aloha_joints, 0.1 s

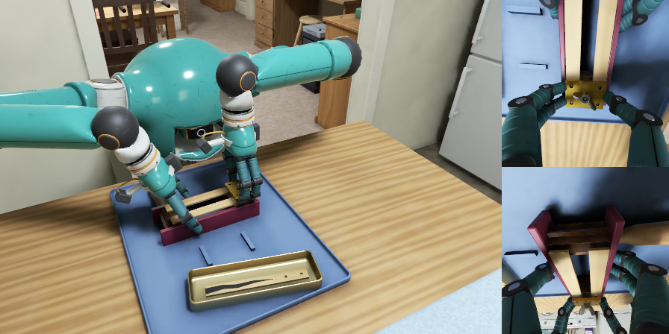R joints 134 90 -83 117 -59 70 58, 481 -163 33, 2 42 -91, -100 6 0, 72, tips 0 -49 145, 12 40 146, -12 40 146. L joints 144 38 -78 87 -70 94 -101, 490 -51 63, 1 -1 -100, -100 4 -1, 52, tips 0 34 145, 12 -34 146, -12 -35 146. Torso joints 236. Base. Camera 1054 -324 531, -73 39 -56, 48 88 -1
[2.517, 0.664, -1.363, 1.521, -1.230, 1.645, -1.759, 0.41, 0.000, 0.034, 0.145, 0.012, -0.034, 0.146, -0.012, -0.035, 0.146, 2.341, 1.571, -1.451, 2.039, -1.038, 1.216, 1.006, 0.57, 0.000, -0.049, 0.145, 0.012, 0.040, 0.146, -0.012, 0.040, 0.146, 0.236, 0.000, 0.000, 0.000]

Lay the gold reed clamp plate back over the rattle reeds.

[2.511, 0.664, -1.365, 1.527, -1.235, 1.639, -1.757, 0.29, 0.000, 0.005, 0.136, 0.012, -0.011, 0.140, -0.012, -0.012, 0.140, 2.337, 1.569, -1.454, 2.041, -1.042, 1.212, 1.007, 0.45, 0.000, -0.017, 0.140, 0.012, 0.015, 0.141, -0.012, 0.014, 0.141, 0.236, 0.000, 0.000, 0.000]
